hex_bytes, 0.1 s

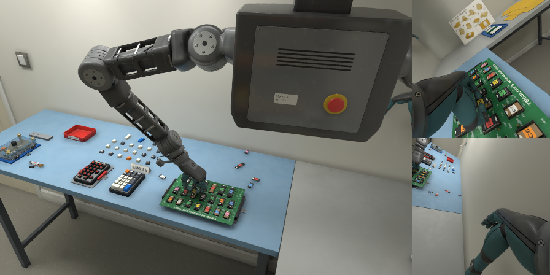R 693 496 941, 1 100 1, -60 0 80, 96, tips 15 -12 123, 21 106 124, 4 106 125, -13 107 122. L -35 769 860, 0 100 0, -94 0 34, 4, tips 18 -33 106, 18 -60 108, 7 -44 66, -10 -41 59. Base. Camera 803, 1 52 85, 100 -1 0

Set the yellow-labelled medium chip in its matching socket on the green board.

8008008008008008000008008008008008008008008008008008008007FB80981A8007FF7E3FD4800800800800800800800800800800800800800800800
